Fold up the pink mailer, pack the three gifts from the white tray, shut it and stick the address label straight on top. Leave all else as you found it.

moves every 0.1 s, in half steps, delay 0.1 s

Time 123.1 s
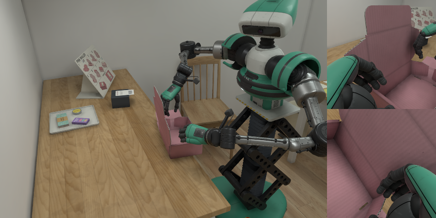C529 R505664539500600499421499438038t515520624i521573625m504574625r487574622l473575609e534614639 L528659475494573568592531475036t515479624i521428625m504428625r487427621l473425609e636638434

R480506551500540500500 L496500507477528515500
R482506553500540500500 L498502509480528512500
R483504548502536501500 L496502507480526512500
R490504531503524500500 L496502507481524510500
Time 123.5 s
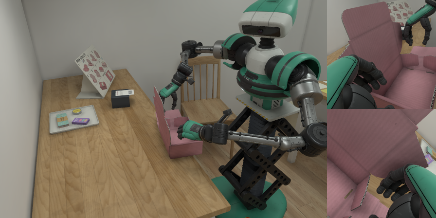C529 R501665549500600499407500463038t515520624i521573625m504574625r487574622l473575609e537615644 L527659476500582557582533452036t515479624i521428625m504428625r487427621l473425609e629639435

R495502512 L496506507484522510500
L498506506484520510500
L496506505484520510500
L498504506484520510500
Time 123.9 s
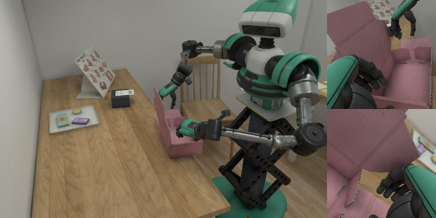C529 R500666552500600500405500470038t515520624i521573625m504574625r487574622l473575609e538615645 L527661477502589546571531437036t515479624i521428625m504428625r487427621l473425609e623639437

L498506506485520508500
L498506506485518508500
L496506505485518508500
L498506506485520508500
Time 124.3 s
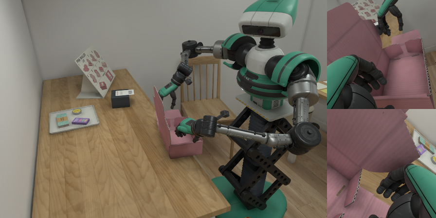C529 R500666552500600500405500469038t515520624i521573625m504574625r487574622l473575609e538615645 L526662478502593536560528425036t515479624i521428625m504428625r487427621l473425609e619639438

L498506506485520508500
L498506506485520508500
L498506506485518508500
L498506506484518510500
